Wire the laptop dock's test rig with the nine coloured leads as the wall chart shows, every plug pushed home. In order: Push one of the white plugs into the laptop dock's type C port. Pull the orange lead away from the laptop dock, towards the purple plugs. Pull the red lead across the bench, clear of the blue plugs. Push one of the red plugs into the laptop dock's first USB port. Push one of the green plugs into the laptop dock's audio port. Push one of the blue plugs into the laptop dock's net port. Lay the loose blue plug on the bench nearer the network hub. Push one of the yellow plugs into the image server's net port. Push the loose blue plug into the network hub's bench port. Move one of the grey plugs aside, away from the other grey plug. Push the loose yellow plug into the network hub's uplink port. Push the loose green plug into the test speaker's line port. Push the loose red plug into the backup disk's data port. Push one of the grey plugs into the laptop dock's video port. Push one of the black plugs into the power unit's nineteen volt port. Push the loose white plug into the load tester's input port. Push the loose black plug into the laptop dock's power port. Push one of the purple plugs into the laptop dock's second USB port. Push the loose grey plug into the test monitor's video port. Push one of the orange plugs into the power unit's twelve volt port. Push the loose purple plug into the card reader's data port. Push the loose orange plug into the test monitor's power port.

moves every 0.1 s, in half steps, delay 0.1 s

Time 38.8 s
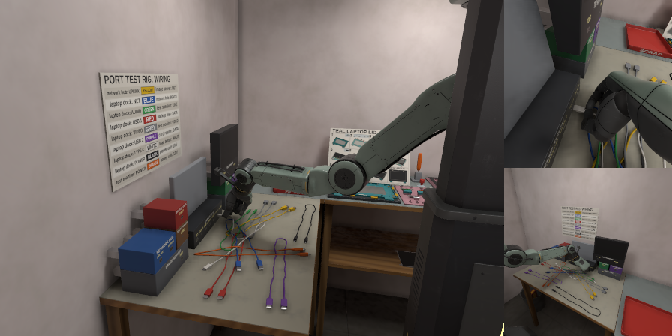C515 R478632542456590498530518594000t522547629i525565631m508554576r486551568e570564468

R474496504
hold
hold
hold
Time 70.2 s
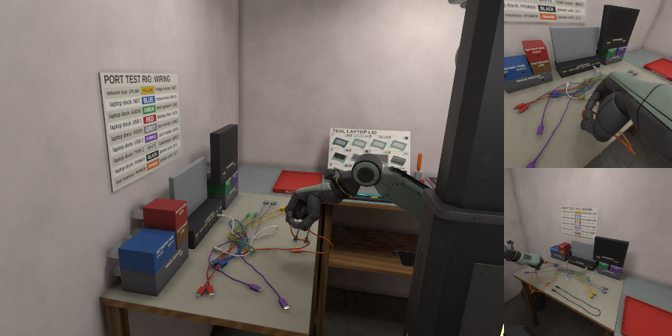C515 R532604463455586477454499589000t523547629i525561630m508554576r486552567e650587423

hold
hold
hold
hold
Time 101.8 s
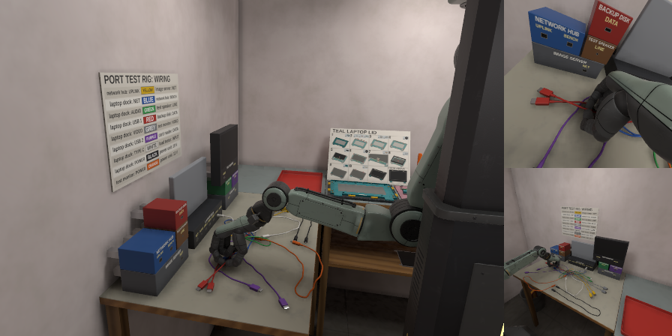C515 R484632463488597479414500551000t522546630i525564632m508552590r487548579e602587439

Rt500506497i501493496m500500496r500500497
Rt501508497i502492496r500500496
Rm500500496
R499498502i501493496m500500496r500500497
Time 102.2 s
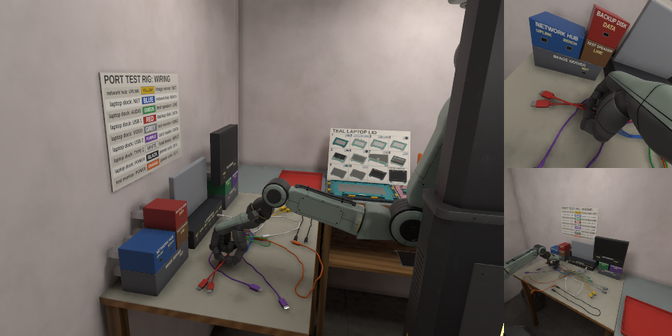C515 R484632463488597479414500551000t523546629i526563631m508552586r487548576e601587439

R500490504499498502500m500500496r500500497
R505480509497494501500m500500496r500500497
R510464517495488502500m500500496r500501497
R513448525494484504500m500500496r500501497
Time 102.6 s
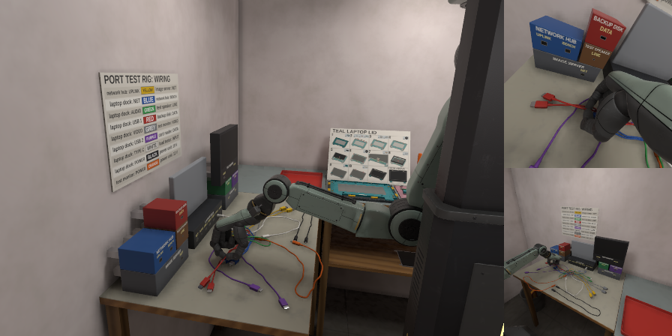C515 R485627465488596476412500547000t523546629i525563631m508552580r487549572e601587441

R521440531494478504500m500500497r500501497
R528442532493472501500m500501497r500501497
R539458526493466501500r500501498
R550478520495460502500m500501499r500502499
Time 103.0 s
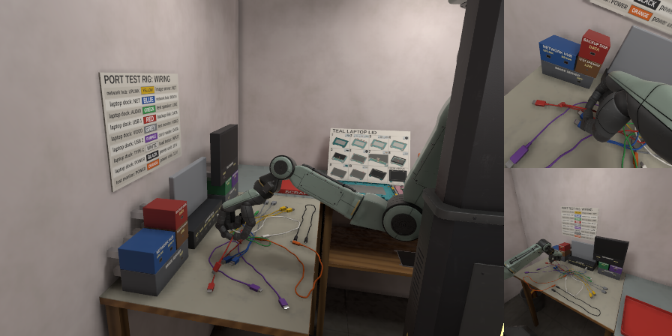C515 R493615471492595469403499524000t523546629i525563631m508553576r487550568e600586446

R562492514496452500500
R566500509495448498500
R563516501496450498500
R560534493496454498500
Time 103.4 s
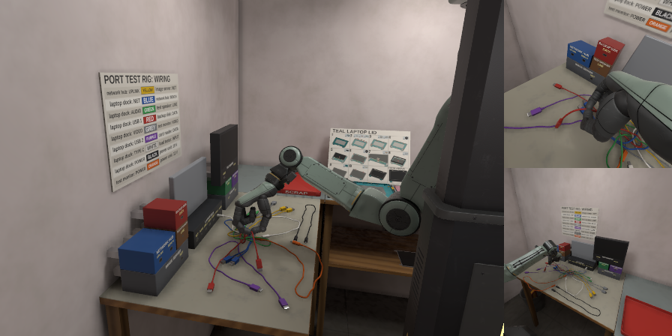C515 R506615473502594467400499491000t523546629i525563631m508554576r487552568e601585450

R555544489497458497500
R547550492499464497500
R531550505501474498500
R511548520498484499500
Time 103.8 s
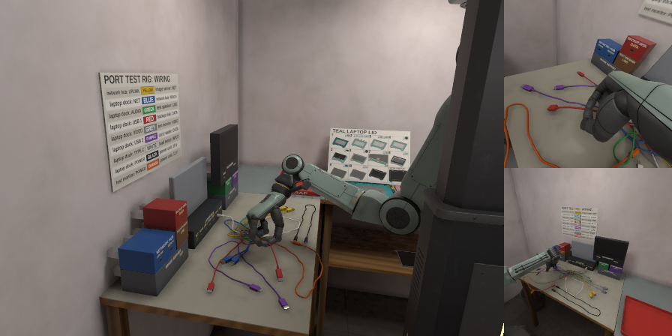C515 R516627473512594468407499464000t523547629i525563631m508554576r487552568e602585452

R497548527498492499500
R492546529501496498500
R494534524
R497518516502498501500
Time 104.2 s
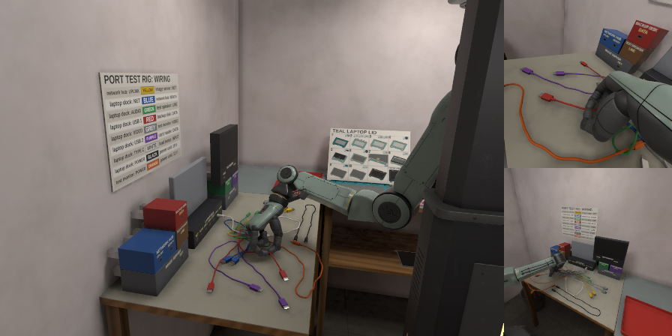C515 R515635478514594468408500461000t523547629i525563631m508554576r487552568e598583456

R499508506
hold
hold
hold
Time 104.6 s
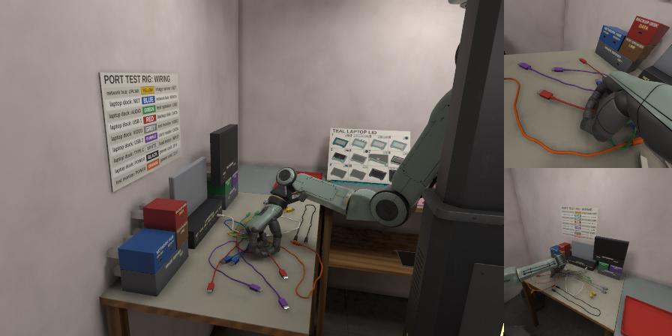C515 R515636479513594468408500460000t523547629i525563631m508554576r487552568e598583457

hold
Rt500506497
Rt500503498i501497498m500500502r500499502
Rt500497499i500505499m500500505r500499506
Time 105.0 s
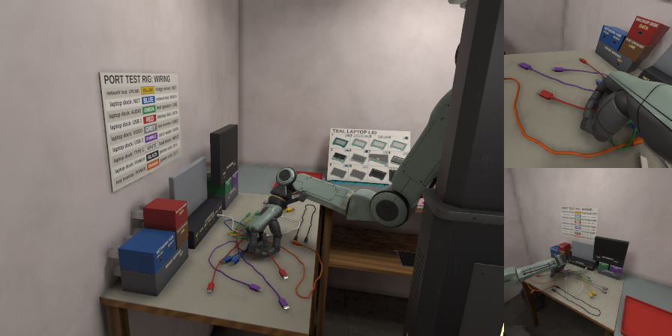C515 R515636479513594468408500461000t523546629i525564631m508554577r487551569e598583457

Rt500493499i499510499m500497510r500496509
Rt499492500i498510499m500499511r500497508
Ri499507500r500499506
Rt500498501i500502501m500500503
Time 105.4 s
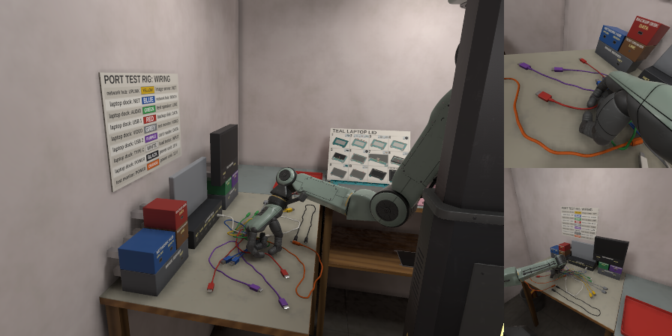C515 R515636479513594468408500461006t522539628i524575630m508552588r487548578e598583457

Rm500500501
Ri500499500
hold
hold
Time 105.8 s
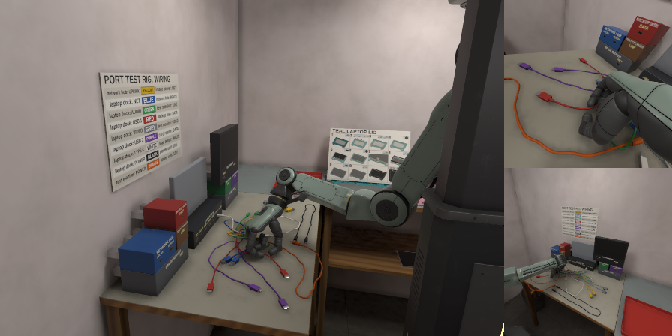C515 R515636479513594468408500461006t522538629i524574631m508552589r487548580e598583457

R501494498
R497488497
R482478490498504499500
R467468481497510497500
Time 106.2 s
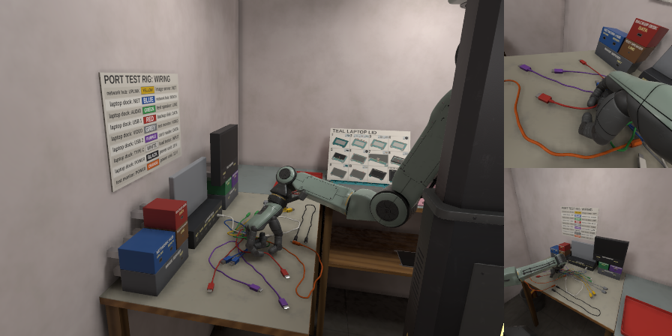C515 R512632477513594467407500463006t522538629i524574631m508552589r487548580e598583457

R448464469495518496500
R433466458495524496500
R427474448495528496500
R426480444493530495500
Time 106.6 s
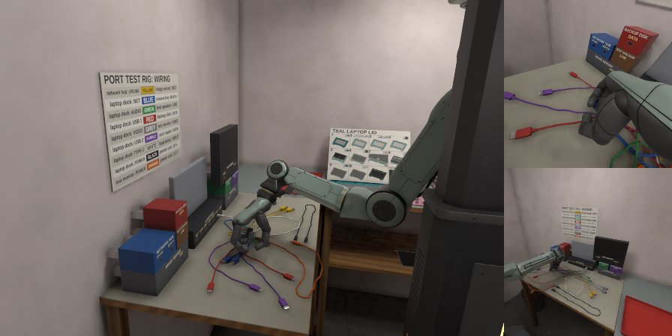C515 R497626467511592462402503481006t522538629i524574631m508552589r487548580e593582454

R425488441495530496500
R425498441497528497500
R431508443499524497500
R439516449499520497500
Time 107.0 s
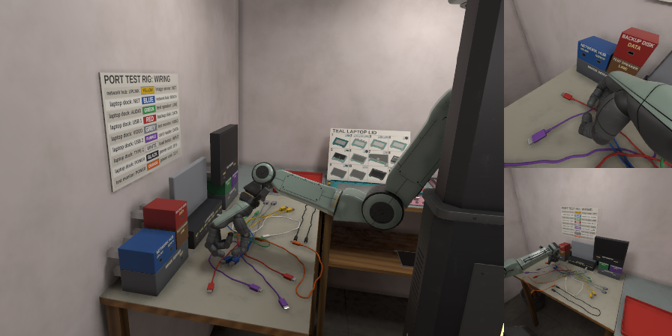C515 R483625455507591458400506498006t522538629i524574631m508552589r487548580e587581449

R460520463500514500500
R478520480
R492514492500502500500
R499508497500502500500
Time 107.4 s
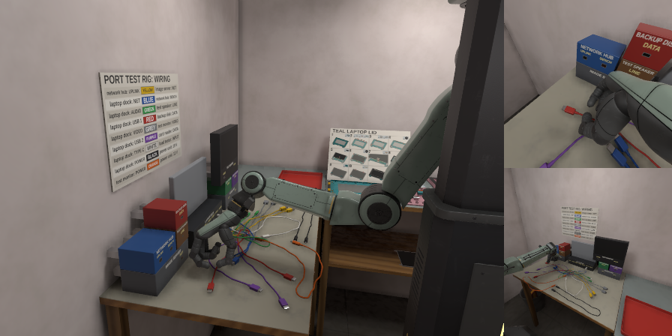C515 R476629450505590458400508504006t522538629i524574631m508552589r487548580e584580447

hold
R501502498
hold
hold
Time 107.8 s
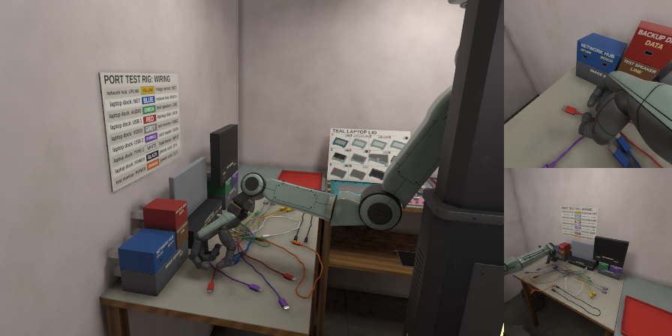C515 R476630450505591458400507505006t522538629i524574631m508552589r487548580e585580447

R500506496
R500514489
R500520485
R500524485
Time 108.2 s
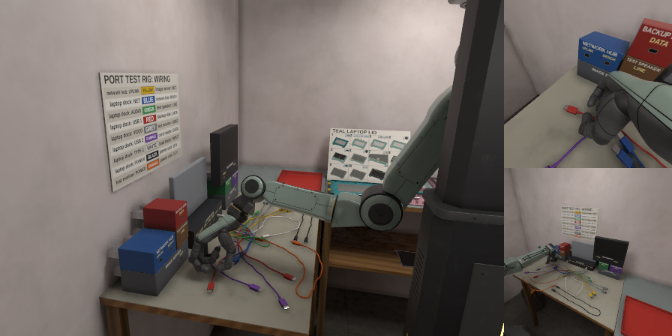C515 R476632448505591458400507504006t522538629i524574631m508552589r487548580e585580446

R502524486499500502500
R501520487
R501512492
R501506494
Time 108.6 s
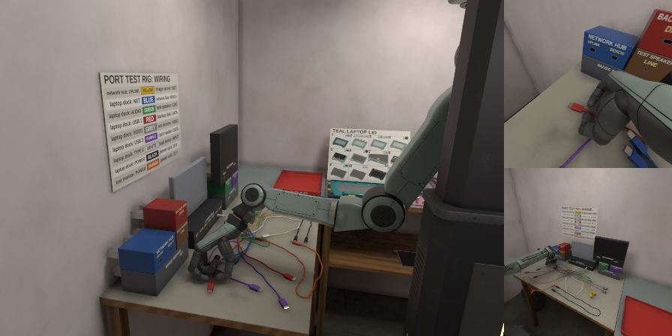C515 R476637445504590457400507504006t522538629i524574631m508552589r487548580e586581445

hold
hold
hold
Rt500503499i500497500
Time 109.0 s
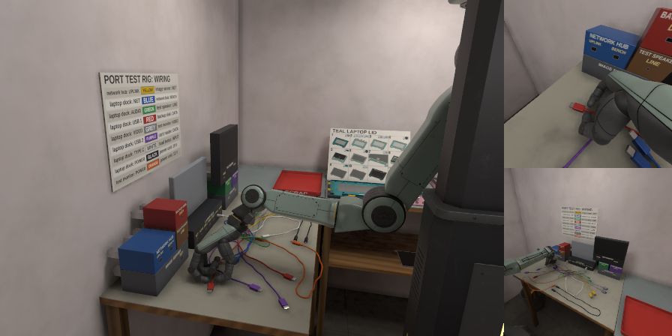C515 R476637445504590458400506504006t522538629i524574630m508552589r487548580e586581445

Rt500504499i500495500
Rt500504500
Rt500503500i501495500
Rt500503500i501495500
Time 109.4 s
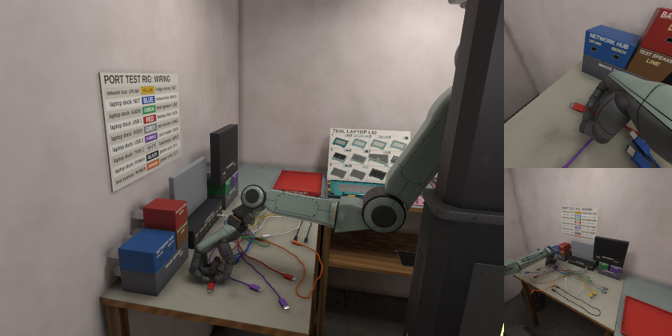C515 R476637445504590458400506504000t523543629i524569631m508552589r487548580e586581445

Rt500503500i501495500
Rt500503500i500495500
Rt500504500
Rt500501499i500499499
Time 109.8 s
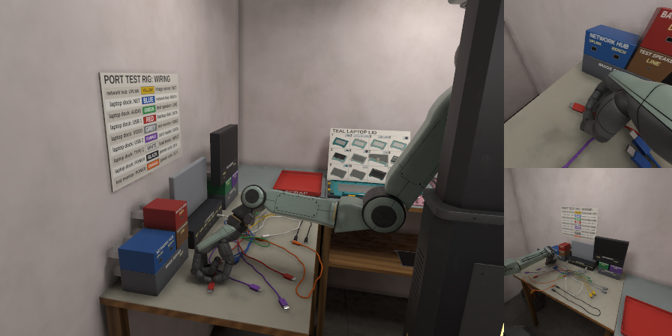C515 R476637445504590458400506504000t522545629i525564631m508552589r487548580e586581445

Rt500504498i501496498m500501498r500500498
Rt500505497i501495497m500500497r500500496
Ri501494497m500500496
R500498500t501506497m500500496r500500496
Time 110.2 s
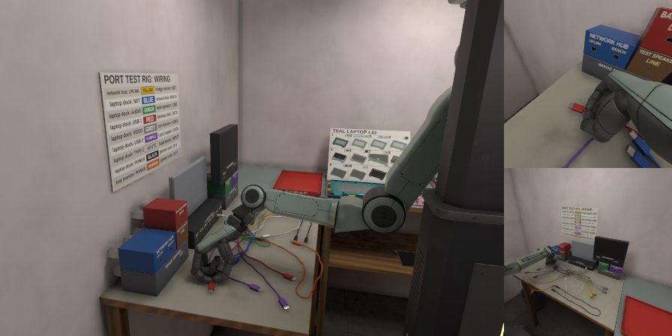C515 R476637445504590458400506504000t522546629i525564631m508552586r487549576e586581445

R500492500t501504498i501495497m500500496r500500497
R500484500m500500496r500500497
R500478500m500500496r500501497
R500474500m500500496r500501497
